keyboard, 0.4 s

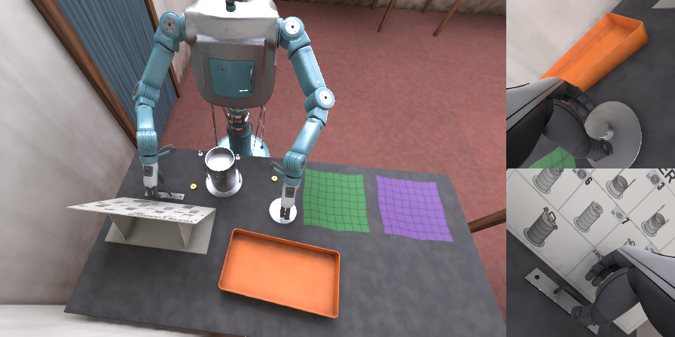R -383 892 433, 0 100 0, -10 0 -100, 48, tips 15 15 124, 21 78 125, 4 78 125. L 142 914 360, 0 100 0, 9 0 100, 58, tips 15 -10 125, 21 -83 125, 4 -83 125. Base. Camera 965, 1 86 51, 100 -2 0

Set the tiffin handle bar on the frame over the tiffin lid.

R> f22 e1 x10 thumb 0 5 0 index 0 -5 0 middle 0 -5 0 L> d1 f20 s1 x10 thumb 0 -6 0 index 0 5 0 middle 0 5 0
